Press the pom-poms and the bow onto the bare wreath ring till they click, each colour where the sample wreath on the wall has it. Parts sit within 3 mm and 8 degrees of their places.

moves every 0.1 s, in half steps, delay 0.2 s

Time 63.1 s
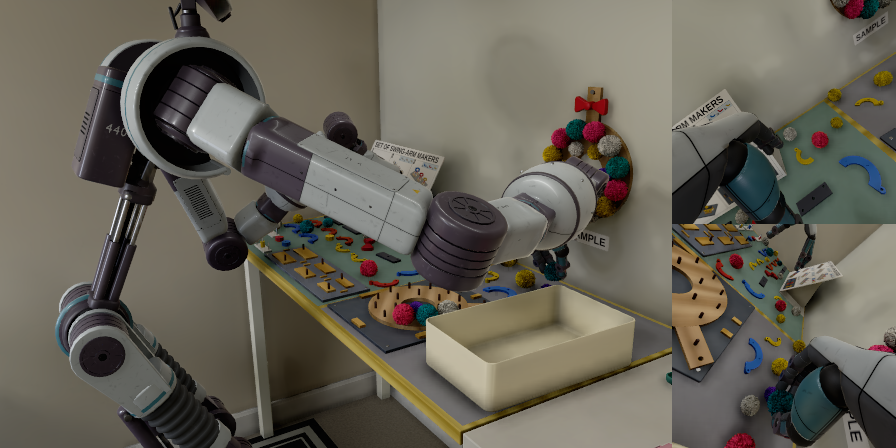C517 R613631584525596507470501595027t521535652i533582654m509582654e542576472 L527618670500600500411500455119t521514652i530370654m506370654e416637662

R397500502502504500500
R395502504500506500500t502520495i499489497
R397502504500506502500
R397502504502504502500
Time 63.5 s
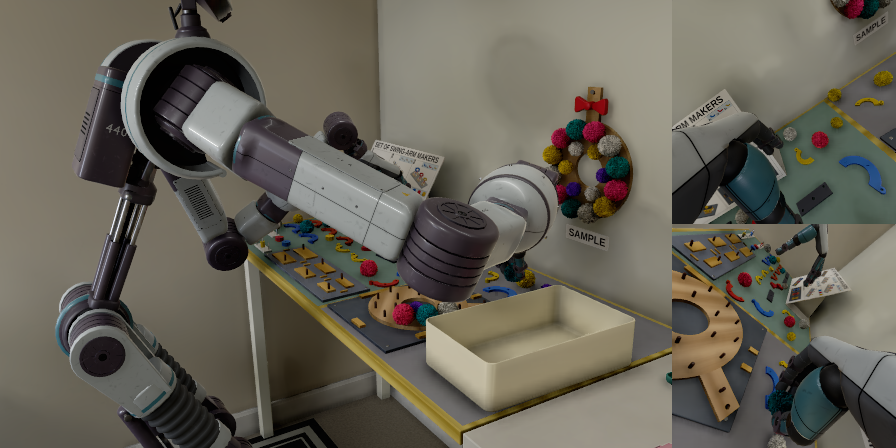C517 R591631585526596507474500597025t521536652i533581654m509581654e536575459 L527618670500600500411500455119t521514652i530370654m506370654e416637662

R405510502502504502500
R418520502
R440528501500502502500e488504487
R467530501
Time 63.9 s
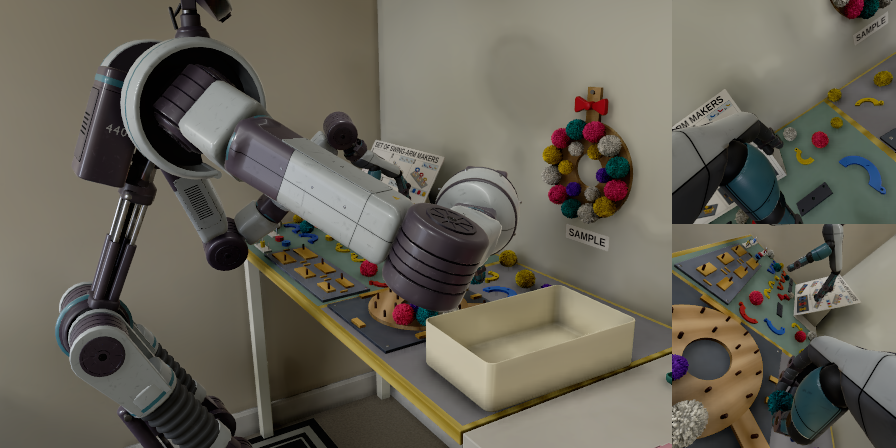C517 R570633585526596506478500598024t521536653i533581654m509581654e531574451 L527618670500600500411500454119t521514652i530370654m506370654e416637662

R487522501t502517495i499491497m499491496
Rt501512497i500493498m499493497
R500502500i500494498
hold
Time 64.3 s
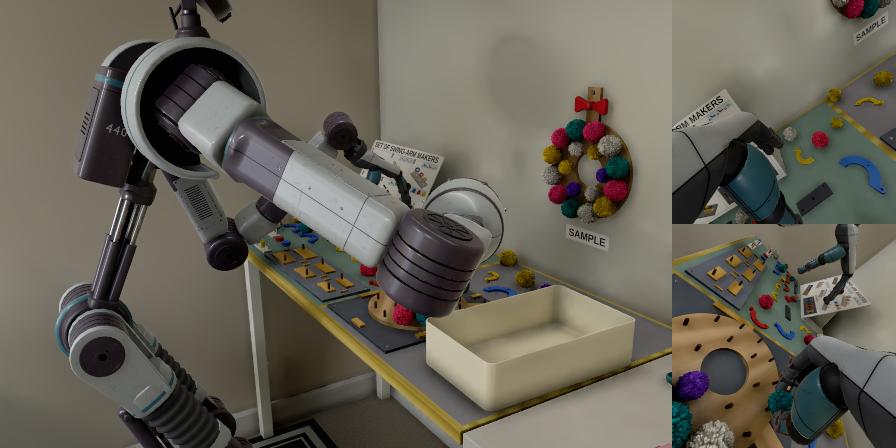C517 R563638586525597505479500598024t521536653i533580654m509581654e529576450 L527618670500600500411500454119t521514652i530370654m506370654e416637662

hold
hold
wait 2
R500500498
hold
